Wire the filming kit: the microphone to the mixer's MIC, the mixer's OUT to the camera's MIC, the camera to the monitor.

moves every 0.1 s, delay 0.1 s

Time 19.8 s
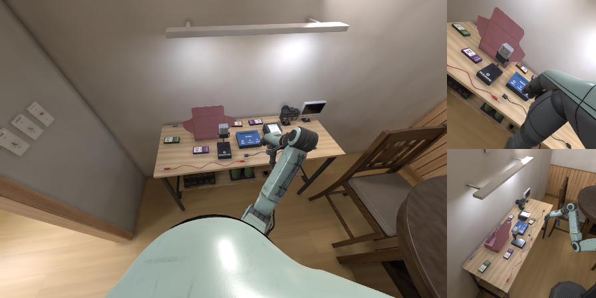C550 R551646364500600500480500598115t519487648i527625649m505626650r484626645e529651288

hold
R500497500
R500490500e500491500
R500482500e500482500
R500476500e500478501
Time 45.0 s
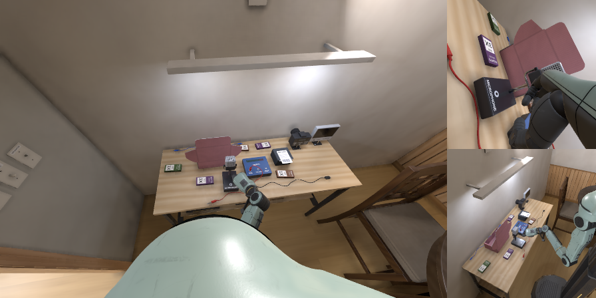C550 R524711357516589542436477574016t522532628i523581631m508553589r486548580e494667239

R468511484483510521500
R468512484483510521500
R469513484483511521500
R470514484483511520500
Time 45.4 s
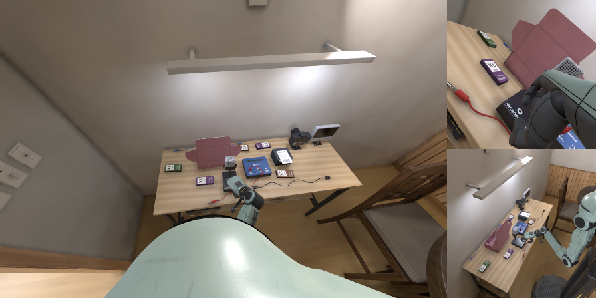C550 R509717348492598517455481588016t522532628i523581631m508553589r486548580e494667237

R472516486484511519500
R476517488486510517500
R483514491489508513500
R490511495492506509500
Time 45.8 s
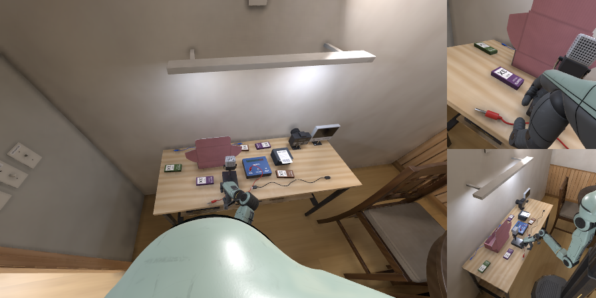C550 R496723341465594497474494597016t522532628i523581631m508553589r486548580e494667236

R495507498496504505500
hold
R499500500500500500500
hold
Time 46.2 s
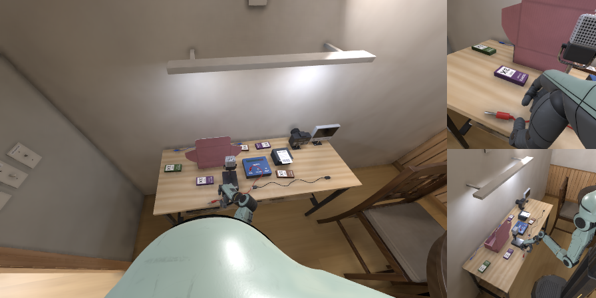C550 R492727339457590492481500598016t522532628i523581631m508553589r486548580e494667236

hold
hold
R495505499500499500500
R489511499500497500500
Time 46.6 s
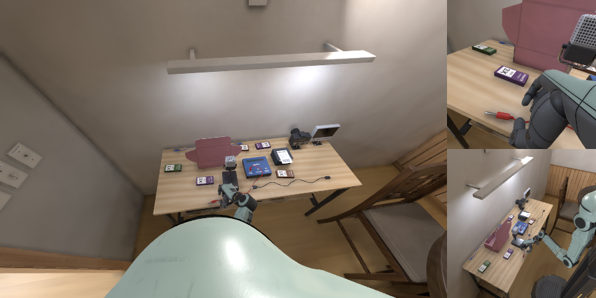C550 R492727339457590492481500598016t522532628i523581631m508553589r486548580e494667236

R483517498500496500500
R481520498500497500500
R486519498500498500500
R494514498
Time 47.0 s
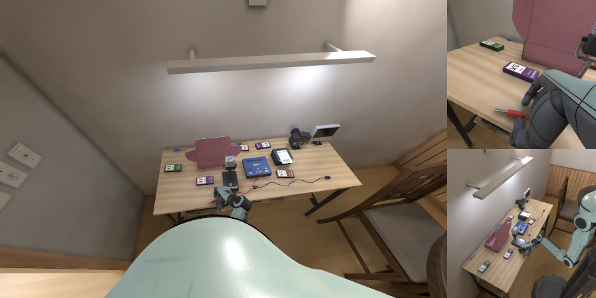C550 R485734338458590489476500597016t522532628i523581631m508553589r486548580e494667236

R499507499
hold
R500500500
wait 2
R500501500t500503500i500496500
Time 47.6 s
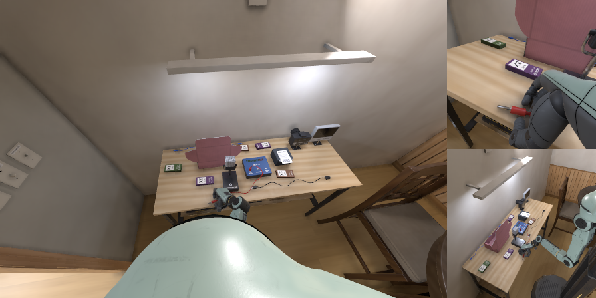C550 R484737338458590489475500597016t522532628i523581631m508553589r486548580e494667236

Rt500505500i500495500
R500501501i501495500
R499502501i501495500
R499502500i501495500
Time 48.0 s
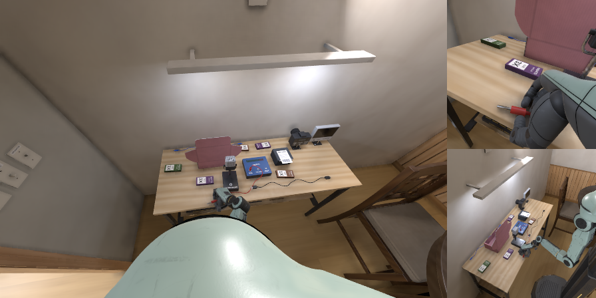C550 R484737338458590489475500597009t523536628i524576631m508553589r486548580e494667237

Rt499502501i500495500
Ri500495500
Rt499503500i500495500
Rt500503500i501495500
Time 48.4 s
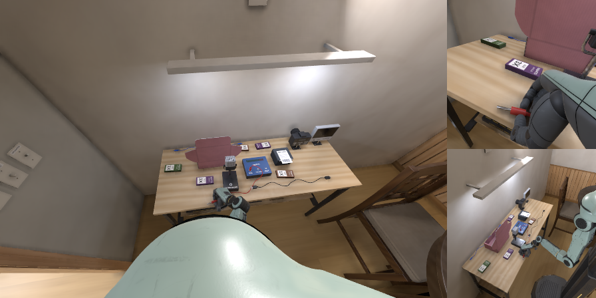C550 R484737338458590489475500597005t523538629i524570631m508553589r486548580e494667237

Rt500499500i500499499
R500502500t500503499i501496498m500500499r500500498
Rt500507497i501493496m500500496r500500496
Rt501509496i502491495
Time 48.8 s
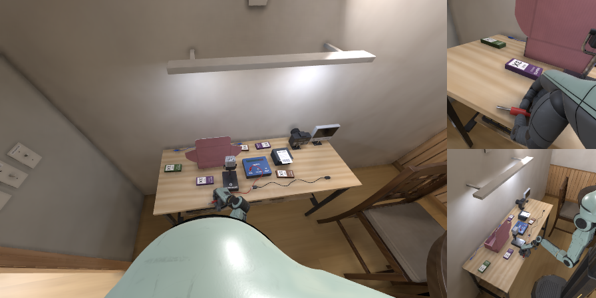C550 R484738338458590489475500597003t523538628i525568630m508553588r486549579e495667237

Rt500509496m500500496r500500496
Rt500510496i502491495m500500496r500500497
Ri501491496m500500496r500500497
R500500500m500500496r500501497
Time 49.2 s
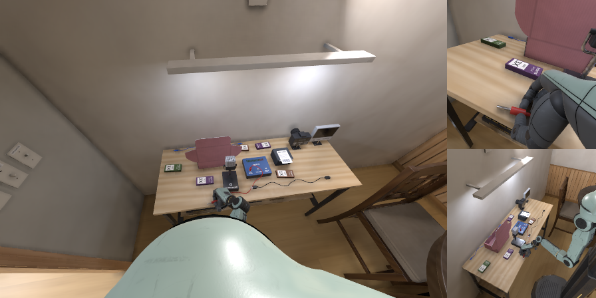C550 R484738338458590489475500597002t523539628i525567630m508553583r486549574e494667237

R500493500m500500496r500501497
R499486500t500508497i501492496r500501497
R498479499504496496500t501505498i501495498m500500497r500501497
R498476499509491491500t501504499i501496499m500501497r500501497
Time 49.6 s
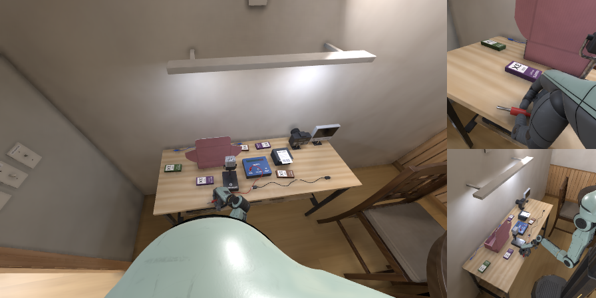C550 R484734338459590490475499597002t522539628i525567630m508553578r486550570e494667236

R500475503513487488500i501496498r500501498
R504475508516485486500t500506498i501495497r500501499
R508477512517485484500t500505498
R512479514517485484500i500496498
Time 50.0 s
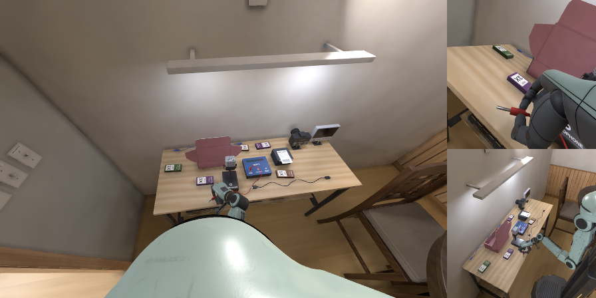C550 R486723341478597504455486588002t523539629i525567631m508554576r486551568e494666232

R514481515518485484500
R515482515518486484500i501496498
R515483515518487483500t501506497i501495497
R516483515519487483500t501507497i501494497
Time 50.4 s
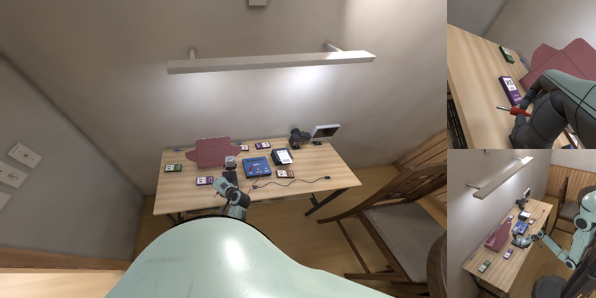C550 R493714348499596528433478571003t522539629i525567631m508554576r486551568e493666232

R516484515519487483500t501508497i501493496
R516485515519487483500t501509497i502492496
R516485515519488483500t501508497
R516485514519489482500t501508496
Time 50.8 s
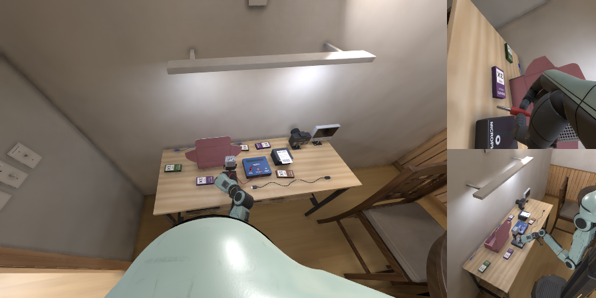C550 R500707356513582556415480549002t523539628i525567631m508554576r486551568e493666232

R515486513519490482500t500505498i500495498
R514488512518491483500t500504498i500496498
R512489510516492485500
R510490508514494487500
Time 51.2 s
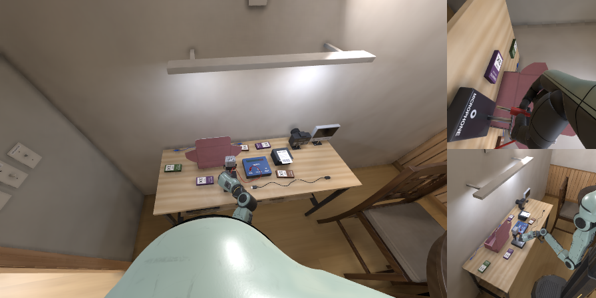C550 R507700363521558578405492532002t523539629i525567631m508554576r486551568e492666232

R507493506510496491500
R504497503506498494500
R502498502503499497500
hold
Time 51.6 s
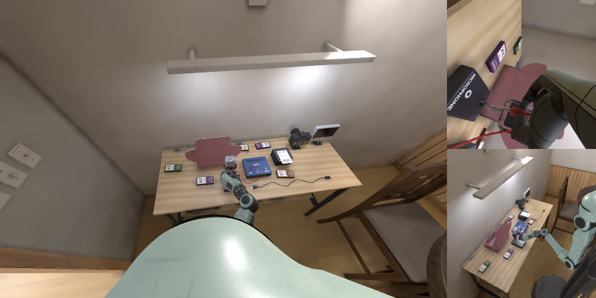C550 R510696366523544587403500526003t523539628i525567631m508554576r486551568e492666232

R500500500
hold
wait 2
R500505500501500501500
R500510499502500503500
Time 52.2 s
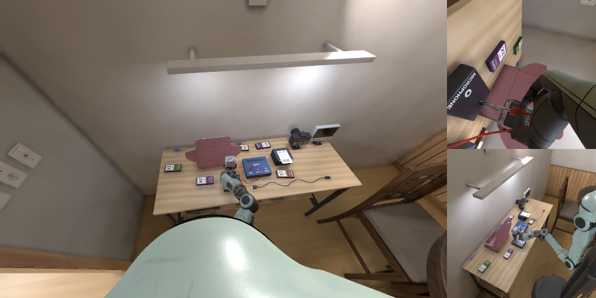C550 R510696366523544587403500526003t523539628i525567631m508554576r486551568e492666232

R500518499503500506500
R500525499503500508500
R501525499503500506500
R501521499502500504500t501506498i501495498
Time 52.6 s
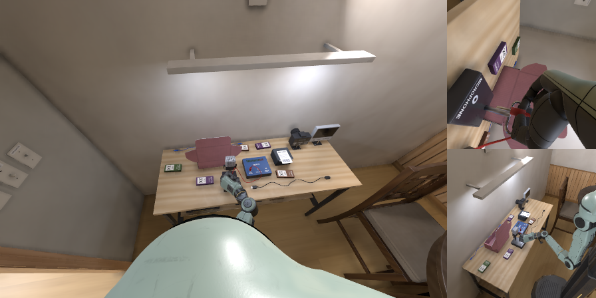C550 R509704365519543588404491525003t523539628i525567631m508554576r486551568e492667233

R500516499t501507497i501494497
R500512499t501506497i501495497
R500507500t501504498i501496498
hold
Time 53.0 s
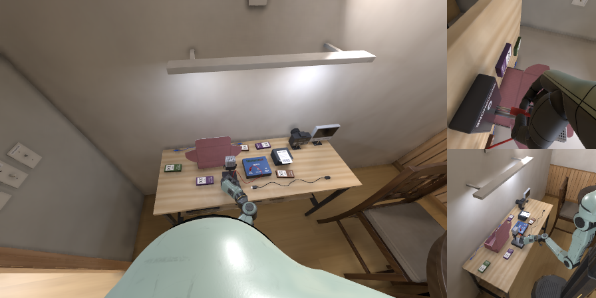C550 R510711365518542589404487525002t523539628i525567631m508554576r486551568e492667234

Ri500496498
hold
hold
hold
